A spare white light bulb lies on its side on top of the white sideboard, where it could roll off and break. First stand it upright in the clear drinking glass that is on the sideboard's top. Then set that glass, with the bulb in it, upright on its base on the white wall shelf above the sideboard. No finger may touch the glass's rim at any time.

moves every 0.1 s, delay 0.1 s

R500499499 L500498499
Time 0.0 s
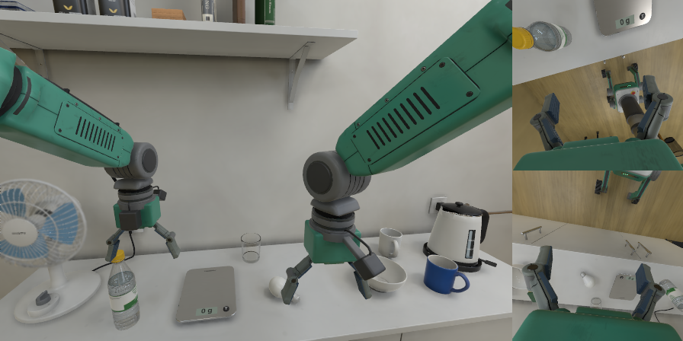C513 R528573329500600500400500492116e563469268 L437573357500600500600500508116e429485278

B503503504
B512512513
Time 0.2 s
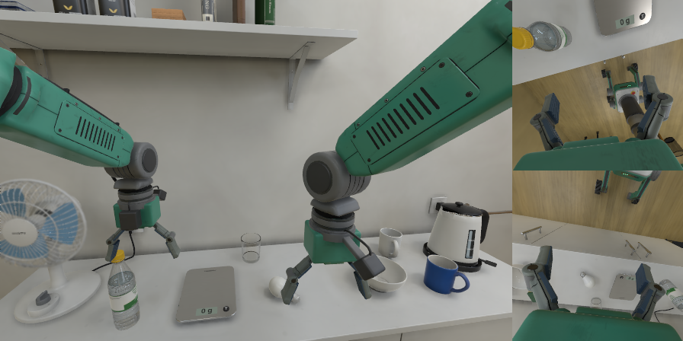C513 R528573329500600500400500492116e563469268 L437573357500600500600500508116e429485278

B522524524
L494502501 B531535534
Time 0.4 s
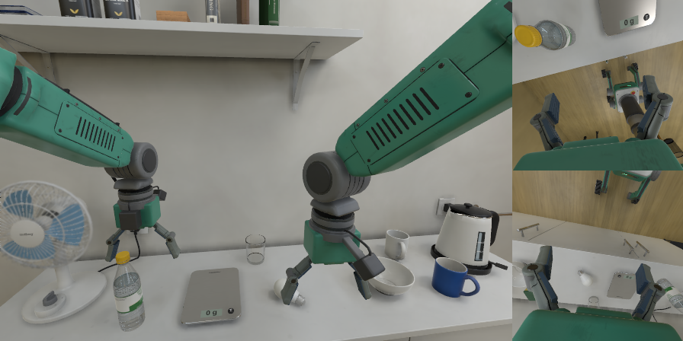C513 R527573329499600500400499492116e562470268 L436572357499600500600501508116e428486279

B536541540
B537542541
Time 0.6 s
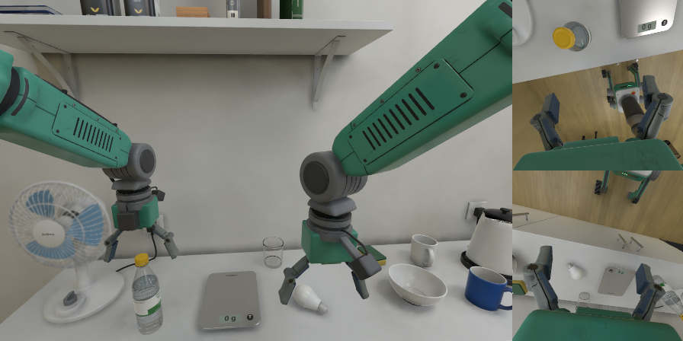C513 R526573329499600500400499492116e562470266 L435573357499600500600501508116e428486278

B534538538
R503497497 B527529531
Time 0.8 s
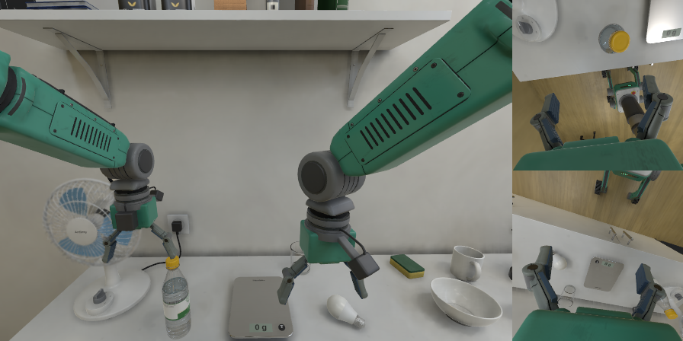C513 R526573329501600500400500492116e564470265 L435574357501600500600499508116e430485277

B517517520
hold
